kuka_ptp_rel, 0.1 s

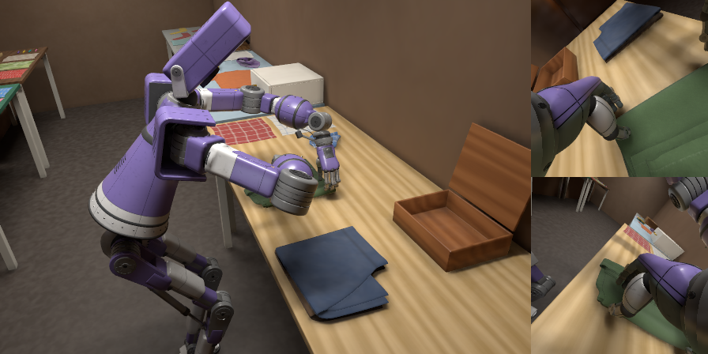R joints 104 52 -103 129 78 -32 -16, 336 -17 51, 0 16 -99, 1 99 16, 42, tips 15 18 124, 21 76 125, 4 75 125, -13 76 122. L joints 108 19 -91 73 100 -60 -43, 546 -18 51, 0 15 -99, 1 99 15, 42, tips 15 -18 124, 21 -76 125, 4 -75 125, -12 -76 121. Torso joints 385. Base. Camera -20 -1213 820, 24 84 -49, 95 -31 -5

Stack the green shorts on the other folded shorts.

R: PTP_REL {A1 -0.36, A2 -0.17, A3 -0.12, A4 -0.45, A5 -0.10, A6 0.25, A7 -0.34}
L: PTP_REL {A1 -0.33, A2 -0.11, A3 -0.01, A4 -0.28, A5 -0.15, A6 0.18, A7 -0.21}
L: GRIP(41.9)
